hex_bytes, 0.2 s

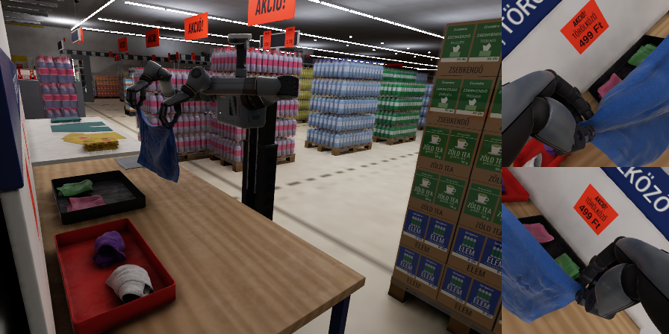R -567 161 1505, -4 100 -6, -55 -7 -83, 0, tips 18 43 122, 24 57 124, 6 56 124, -13 52 121. L -321 192 1189, -7 100 -3, 89 8 44, 3, tips 16 -40 121, 25 -59 123, 6 -59 124, -13 -55 121. Base. Camera 537, 1 29 96, 100 -4 0

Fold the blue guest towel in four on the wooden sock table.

7D886D8228297FB839FFF8008008008008008008008008008008008007E57938237C87F2802FFF800800800800800800800800800800800800800800800
